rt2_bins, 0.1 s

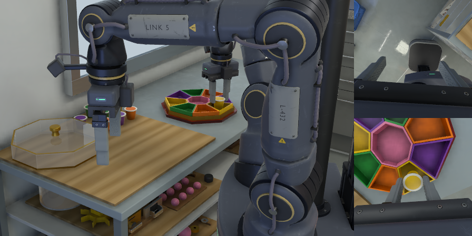R 181 -597 60, 0 1 -100, -83 -56 0, 40. L 386 198 265, 0 0 -100, 0 -100 0, 110. Base. Camera 202 1103 705, 6 -92 -39, -100 -7 2

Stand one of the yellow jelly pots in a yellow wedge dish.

0 128 128 126 128 128 128 171 128 128 128 128 128 128 0 128 128 128
